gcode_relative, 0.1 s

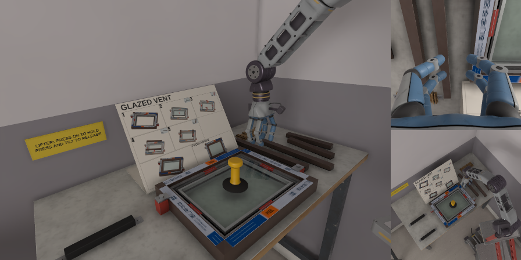R 778 240 81, -8 -4 -100, -45 89 0, 41, tips 19 -28 146, 18 28 146, -18 28 146, -18 -28 146. Base. Camera 107 625 429, 91 -18 -37, -22 -97 -6

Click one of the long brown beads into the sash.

G91 G1 X15.6 Y-2.3 Z-3.9 A0.2 B-0.6 C-0.1 S41.0
